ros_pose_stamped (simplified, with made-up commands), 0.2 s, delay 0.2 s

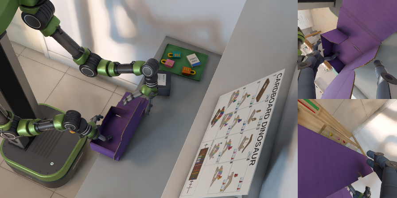R 503 4 814, 19 65 -73, -79 55 28, 93, tips 0 -55 146, 12 55 147, -12 55 147. L 615 154 872, -31 -64 -70, 77 27 -58, 126, tips 0 75 146, 12 -74 147, -12 -74 147. Base. Camera 998 -696 2471, -18 49 -85, 91 40 4
right_pose: {position: {x: 0.5031, y: 0.0044, z: 0.8143}, orientation: {x: -0.389, y: 0.846, z: 0.274, w: 0.240}}
right_gripper: {position: 0.0930}
right_thumb: {thumb_x: 0.0000, thumb_y: -0.0553, thumb_z: 0.1456}
right_index: {index_x: 0.0115, index_y: 0.0547, index_z: 0.1465}
right_middle: {middle_x: -0.0115, middle_y: 0.0549, middle_z: 0.1465}
left_pose: {position: {x: 0.6155, y: 0.1541, z: 0.8721}, orientation: {x: 0.466, y: 0.795, z: -0.386, w: 0.034}}
left_gripper: {position: 0.1261}
left_thumb: {thumb_x: 0.0000, thumb_y: 0.0755, thumb_z: 0.1456}
left_index: {index_x: 0.0115, index_y: -0.0741, index_z: 0.1468}
left_middle: {middle_x: -0.0115, middle_y: -0.0744, middle_z: 0.1466}
base: {forward: 0.0000, left: 0.0000, turn_left: 0.000}

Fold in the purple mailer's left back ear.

right_pose: {position: {x: 0.5034, y: 0.0036, z: 0.8028}, orientation: {x: -0.382, y: 0.850, z: 0.286, w: 0.224}}
right_gripper: {position: 0.1101}
right_thumb: {thumb_x: 0.0000, thumb_y: -0.0730, thumb_z: 0.1419}
right_index: {index_x: 0.0115, index_y: 0.0551, index_z: 0.1464}
right_middle: {middle_x: -0.0115, middle_y: 0.0553, middle_z: 0.1464}
left_pose: {position: {x: 0.5677, y: 0.1507, z: 0.8723}, orientation: {x: 0.467, y: 0.789, z: -0.397, w: 0.052}}
left_thumb: {thumb_x: 0.0000, thumb_y: 0.0754, thumb_z: 0.1456}
left_index: {index_x: 0.0115, index_y: -0.0740, index_z: 0.1468}
left_middle: {middle_x: -0.0115, middle_y: -0.0743, middle_z: 0.1467}
